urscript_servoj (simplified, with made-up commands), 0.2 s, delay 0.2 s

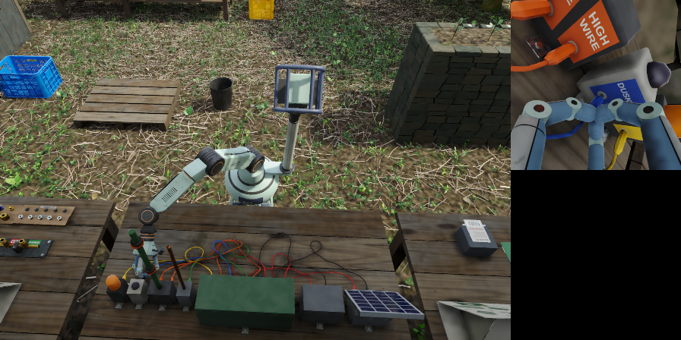R joints 43 36 65 71 40 -23, 678 -411 47, 82 -3 -57, 26 -86 43, 0, tips 0 -8 131, 4 3 131, -7 5 131. Torso joints 26. Base. Camera 1264 71 1359, -67 -2 -74, -3 100 0
servoj([0.7452, 0.6198, 1.1357, 1.2354, 0.7065, -0.4029])
rq_move(255)
set_thumb([0.000, -0.008, 0.131])
set_index([0.004, 0.003, 0.131])
set_middle([-0.007, 0.005, 0.131])
set_torso([0.026])
set_base([0.000, 0.000, 0.0000])

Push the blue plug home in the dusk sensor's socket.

servoj([0.7553, 0.6045, 1.2074, 1.2937, 0.7009, -0.4843])
rq_move(213)
set_thumb([0.000, -0.021, 0.133])
set_index([0.016, 0.009, 0.133])
set_middle([-0.017, 0.010, 0.133])
set_base([0.000, 0.000, -0.0004])
